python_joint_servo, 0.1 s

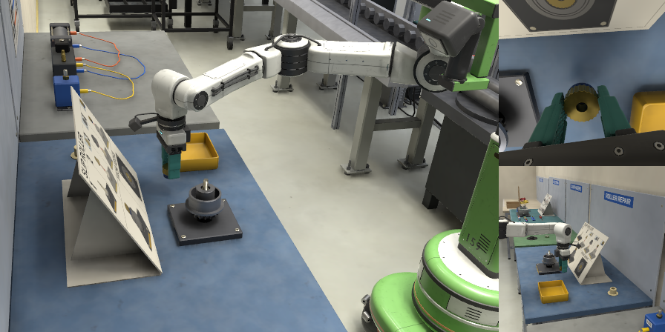R joints 37 87 -96 66 90 -83 -155, 983 -121 67, 0 0 -100, 7 -100 0, 41. Torso joints 407. Base. Camera 1286 1124 816, -33 -80 -49, -94 34 8
arm.servo_j([0.643, 1.512, -1.678, 1.151, 1.564, -1.452, -2.701])
arm.gripper.move(0.041)
torso.move(0.407)
base.move(0.000, 0.000, 0.000)

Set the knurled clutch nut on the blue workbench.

arm.servo_j([0.628, 1.467, -1.707, 1.108, 1.539, -1.404, -2.640])
arm.gripper.move(0.032)
torso.move(0.406)
